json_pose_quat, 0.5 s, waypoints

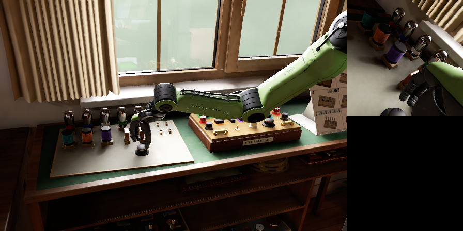R 526 -498 52, 0 -1 -100, 37 -93 1, 44, tips 15 17 124, 24 76 125, 6 77 126, -10 40 66. Base. Camera 719 368 569, -30 -85 -43, -95 32 3
{"arm": {"position": [0.526, -0.498, 0.052], "rotation": [0.006, 0.982, 0.190, -0.002], "gripper": 0.044, "thumb": [0.015, 0.017, 0.124], "index": [0.024, 0.076, 0.125], "middle": [0.006, 0.077, 0.126], "ring": [-0.010, 0.040, 0.066]}, "base": [0.000, 0.000, 0.000]}

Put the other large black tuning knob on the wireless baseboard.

{"arm": {"position": [0.526, -0.498, 0.030], "rotation": [0.002, 0.980, 0.199, -0.001], "gripper": 0.031, "thumb": [0.015, 0.022, 0.124], "index": [0.024, 0.065, 0.125], "middle": [0.006, 0.069, 0.126]}, "base": [0.000, 0.000, 0.001]}
